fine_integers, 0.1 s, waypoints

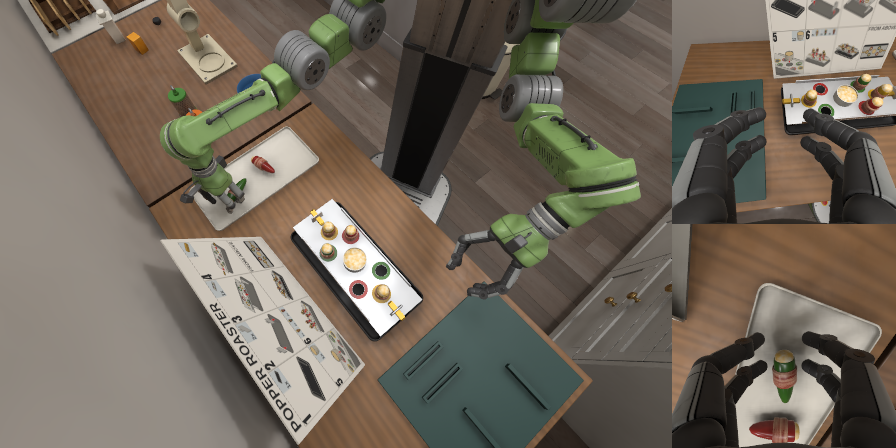R 576 -377 900, 7 0 -100, -4 -100 0, 41, tips 18 -29 147, 18 28 146, -18 29 146, -18 -29 146. L 543 236 1070, 61 -36 -71, -50 -86 0, 41, tips 18 29 146, 18 -28 146, -18 -29 146, -18 29 147. Base. Camera 769 95 1674, -32 -20 -93, -46 89 -3
57632,-37667,89955,31391,-571,1061,4092,1842,-2878,14692,1842,2813,14642,-1842,2897,14631,-1842,-2873,14647,54256,23582,107045,26373,-7158,10946,4079,1844,2876,14640,1842,-2803,14632,-1842,-2890,14641,-1842,2866,14652,0,0,0

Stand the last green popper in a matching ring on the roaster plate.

57632,-37667,88755,31426,-343,1045,1637,1842,-1555,14653,1842,1544,14643,-1842,1671,14632,-1842,-1516,14648,54297,23574,107105,26375,-7161,10947,4086,1844,2883,14638,1842,-2777,14641,-1842,-2920,14663,-1842,2851,14655,13,8,0
